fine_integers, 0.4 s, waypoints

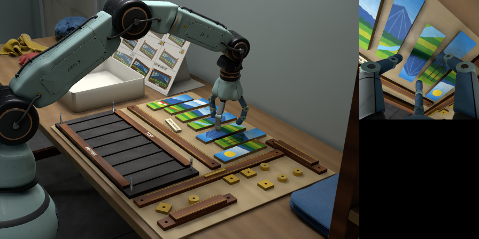R 601 -35 860, 0 9 -100, 7 -99 -9, 79, tips 0 -48 146, 41 24 147, -41 24 147. Base. Camera -339 -1172 1561, 51 75 -43, 83 -56 2
60101,-3479,85998,-30472,-1020,-42,7942,0,-4756,14638,4136,2388,14650,-4142,2387,14667,0,0,0

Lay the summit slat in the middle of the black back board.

60012,-3261,83117,-30457,-1014,93,7958,0,-4762,14649,4120,2387,14669,-4172,2406,14669,0,0,0
